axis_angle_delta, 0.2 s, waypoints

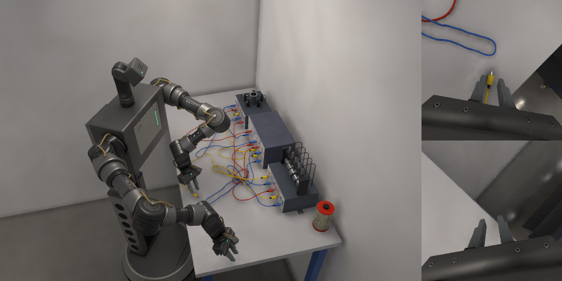R 652 -309 92, 46 -2 -89, -5 -100 0, 26. L 338 -3 54, 33 -14 -93, -40 -92 0, 26. Base. Camera 869 -997 1413, -29 68 -67, 93 35 -4

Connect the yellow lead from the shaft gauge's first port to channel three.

right position: 0.0 0.0 0.0
left position: 0.0 0.0 -2.3; rotation: -0.03 0.02 1.00 0.7
base: 0.0 0.0 0.0
